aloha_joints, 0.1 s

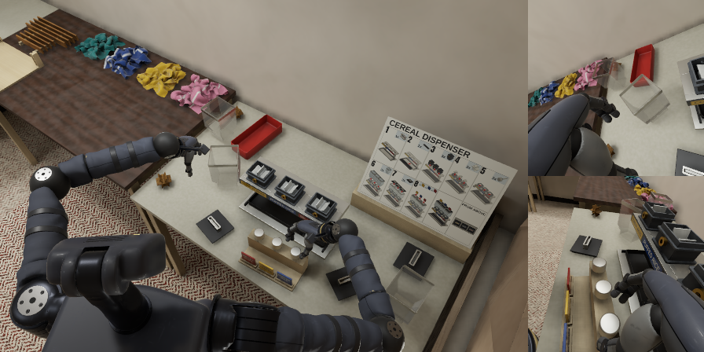R joints 16 61 -26 97 97 -58 -19, 463 -286 139, -24 35 -91, 82 57 0, 58, tips 15 10 124, 24 83 125, 6 83 125, -10 40 66, -21 39 60. L joints 94 25 -95 86 61 -69 66, 651 69 308, 0 1 -100, -100 3 0, 77, tips 15 -1 124, 24 -92 126, 6 -93 126, -10 -40 66, -22 -39 59. Torso joints 734. Base. Camera -195 -320 1337, 61 11 -78, 12 -99 -5
[1.649, 0.438, -1.660, 1.500, 1.058, -1.212, 1.145, 0.80, 0.015, -0.001, 0.124, 0.024, -0.092, 0.126, 0.006, -0.093, 0.126, -0.010, -0.040, 0.066, -0.022, -0.039, 0.059, 0.283, 1.064, -0.462, 1.701, 1.685, -1.006, -0.331, 0.60, 0.015, 0.010, 0.124, 0.024, 0.083, 0.125, 0.006, 0.083, 0.125, -0.010, 0.040, 0.066, -0.021, 0.039, 0.060, 0.734, 0.000, 0.000, 0.000]

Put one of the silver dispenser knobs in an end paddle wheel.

[1.649, 0.438, -1.660, 1.500, 1.058, -1.212, 1.145, 0.80, 0.015, -0.001, 0.124, 0.024, -0.092, 0.126, 0.006, -0.093, 0.125, -0.010, -0.041, 0.065, -0.021, -0.039, 0.059, 0.272, 1.043, -0.470, 1.673, 1.677, -0.994, -0.360, 0.49, 0.015, 0.016, 0.124, 0.023, 0.078, 0.125, 0.006, 0.078, 0.125, -0.010, 0.040, 0.066, -0.021, 0.039, 0.060, 0.734, 0.000, 0.000, 0.000]
